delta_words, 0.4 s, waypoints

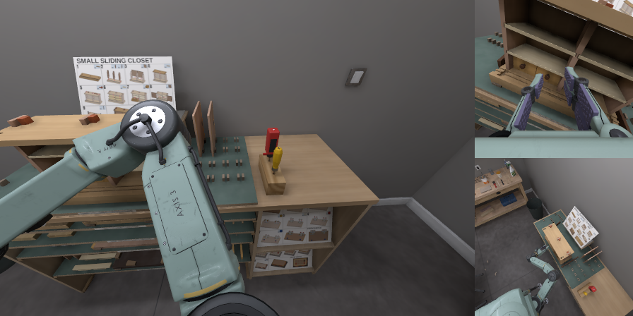R -496 328 314, -25 26 93, 90 -29 32, 38. Base. Camera 511, 0 60 80, 100 0 0

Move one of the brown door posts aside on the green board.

R right 30 up 41 near 21 tipnear 6 ccw 10 tipright 14 B500500500
